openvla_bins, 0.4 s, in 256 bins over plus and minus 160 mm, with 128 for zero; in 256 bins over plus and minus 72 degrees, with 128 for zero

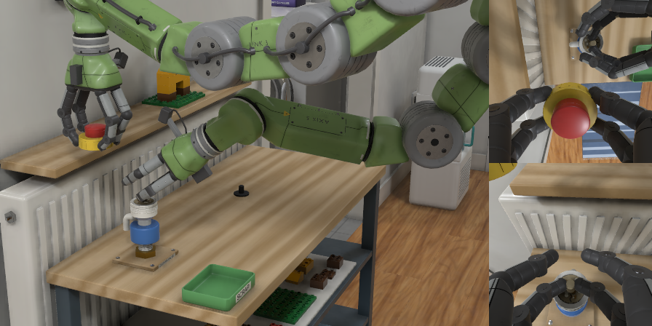R -189 39 1475, -77 46 44, 33 -30 90, 24, tips 18 -20 147, 18 20 147, -18 11 145, -18 -11 146. L -254 -42 1398, 0 95 32, 87 16 -47, 37, tips 19 26 145, 18 -27 145, -18 -28 145, -18 27 145. Base. Camera 654, 0 -95 -32

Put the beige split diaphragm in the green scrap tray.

134 114 117 128 128 128 50 128 128 128 128 128 128 128 128 128 128 128 128 128 128 128 128 128 128 44 128 128 128 128 128 128 128 128 128 128 128 128 128 128 128
